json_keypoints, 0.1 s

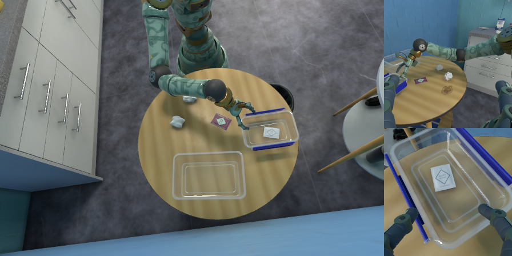R 555 -212 85, 61 30 -74, 44 -90 0, 55, tips 0 -33 96, 0 33 97. L 379 134 309, -15 -98 -12, -99 15 -1, 83, tips 0 50 96, 0 -49 97. Camera 738 -477 800, -38 13 -92, 65 75 -16
{"right": {"points": [482.4, -247.4, 173.5, 538.8, -178.4, 84.9, 571.4, -245.5, 84.8], "thumb": [0.0, -32.9, 96.2], "index": [0.0, 32.6, 96.9]}, "left": {"points": [396.3, 251.4, 322.7, 327.8, 141.1, 308.4, 429.9, 125.9, 309.1], "thumb": [0.0, 49.7, 96.4], "index": [0.0, -49.4, 96.7]}}

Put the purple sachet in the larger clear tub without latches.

{"right": {"points": [435.6, -263.0, 164.9, 499.1, -197.8, 78.2, 526.4, -267.4, 78.1], "thumb": [0.0, -33.0, 96.2], "index": [0.0, 32.9, 96.8]}, "left": {"points": [396.4, 251.2, 322.7, 327.9, 141.0, 308.4, 430.0, 125.7, 309.2]}}
